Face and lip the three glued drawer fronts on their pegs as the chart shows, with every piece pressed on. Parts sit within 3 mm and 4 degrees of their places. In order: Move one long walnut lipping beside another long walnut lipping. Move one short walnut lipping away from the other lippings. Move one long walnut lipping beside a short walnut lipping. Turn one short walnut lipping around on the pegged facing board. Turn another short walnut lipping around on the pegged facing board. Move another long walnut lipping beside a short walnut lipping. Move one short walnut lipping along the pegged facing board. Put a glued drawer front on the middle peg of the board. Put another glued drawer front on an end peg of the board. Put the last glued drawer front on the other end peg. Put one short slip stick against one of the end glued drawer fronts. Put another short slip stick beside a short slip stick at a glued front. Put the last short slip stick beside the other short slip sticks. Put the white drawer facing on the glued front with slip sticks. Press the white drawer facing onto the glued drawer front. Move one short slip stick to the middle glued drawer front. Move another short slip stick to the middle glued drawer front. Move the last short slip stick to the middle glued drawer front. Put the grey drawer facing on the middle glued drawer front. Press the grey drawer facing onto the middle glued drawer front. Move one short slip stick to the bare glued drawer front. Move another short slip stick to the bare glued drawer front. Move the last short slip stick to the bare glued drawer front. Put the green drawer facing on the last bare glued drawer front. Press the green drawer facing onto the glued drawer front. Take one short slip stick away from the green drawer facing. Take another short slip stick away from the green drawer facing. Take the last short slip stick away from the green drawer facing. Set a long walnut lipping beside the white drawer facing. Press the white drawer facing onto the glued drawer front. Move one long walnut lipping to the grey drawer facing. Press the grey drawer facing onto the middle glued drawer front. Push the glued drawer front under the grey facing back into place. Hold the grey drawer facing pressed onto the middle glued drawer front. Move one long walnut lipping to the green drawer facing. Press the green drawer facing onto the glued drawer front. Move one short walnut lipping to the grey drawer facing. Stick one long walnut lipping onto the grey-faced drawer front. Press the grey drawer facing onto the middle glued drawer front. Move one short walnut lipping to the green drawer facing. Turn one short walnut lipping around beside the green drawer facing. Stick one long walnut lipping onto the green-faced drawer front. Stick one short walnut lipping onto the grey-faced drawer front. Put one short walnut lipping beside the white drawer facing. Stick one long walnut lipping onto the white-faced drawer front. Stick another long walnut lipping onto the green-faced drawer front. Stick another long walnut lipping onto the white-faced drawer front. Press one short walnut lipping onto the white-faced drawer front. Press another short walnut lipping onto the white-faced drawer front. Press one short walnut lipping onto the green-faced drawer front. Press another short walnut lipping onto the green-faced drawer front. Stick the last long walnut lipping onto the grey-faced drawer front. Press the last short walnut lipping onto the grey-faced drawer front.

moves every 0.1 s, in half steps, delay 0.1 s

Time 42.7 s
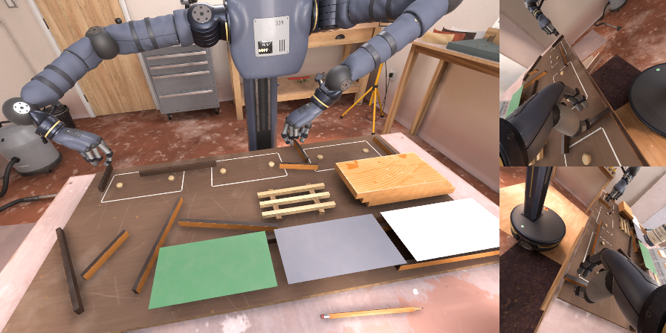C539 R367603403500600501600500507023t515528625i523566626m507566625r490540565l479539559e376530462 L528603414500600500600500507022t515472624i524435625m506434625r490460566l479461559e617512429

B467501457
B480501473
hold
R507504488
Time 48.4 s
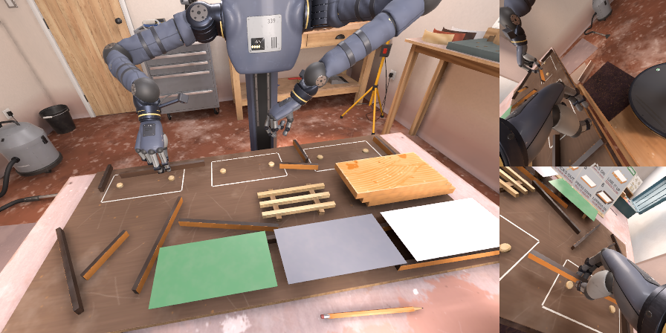C539 R429601379500600500514500401005t515538624i523557626m505558624r490540559l479540553e378545468 L520603423500600500600500498022t515472624i524435625m506434625r490460566l479461559e609512429

R452496410
R450502411
R451510413r500501499l500501499
R453518418
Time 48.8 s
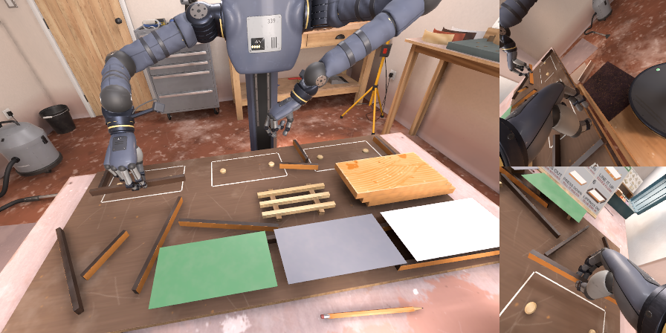C539 R418600359501600500515500401005t515538624i523557626m505558624r490541557l478541552e384549457 L520603423500600500600500498022t515472624i524435625m506434625r490460566l479461559e609512429

R463534433
R475548452t503517493r500501499
R485548474
R493538490
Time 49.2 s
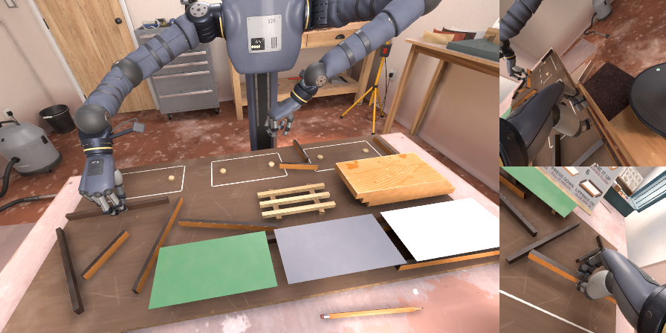C539 R410607344501600500515500401005t515538624i523557626m505558624r490542556l478542551e394555446 L520603423500600500600500498022t515472624i524435625m506434625r490460566l479461559e609512429

R496522497
R500510500
hold
hold
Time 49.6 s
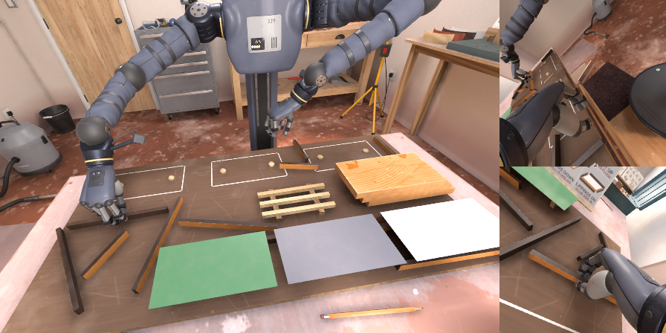C539 R409611343500600500514500401005t515537623i523557626m505558624r490543556l478542551e394556445 L520603423500600500600500498022t515472624i524435625m506434625r490460566l479461559e609512429

hold
R500502500t501509497i499494498m500496498 L502500495500492500500t500504500i500495500m500496500e512502505
Rt499500500i500499500m500499500 L505498487500482500500e520514510
Rt500499500i500502500m500502500 L507498479500474500500e527522514
